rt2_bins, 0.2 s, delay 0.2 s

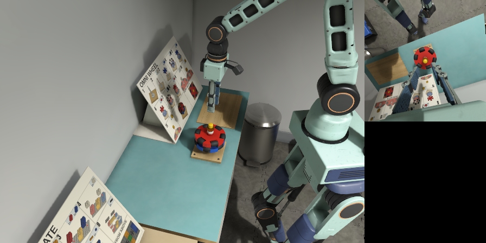R 369 -177 243, 0 0 -100, 47 89 0, 40. Base. Camera 603 796 996, -10 -76 -65, -99 12 0

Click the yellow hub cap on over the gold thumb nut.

1 128 128 128 128 128 128 181 128 128 128
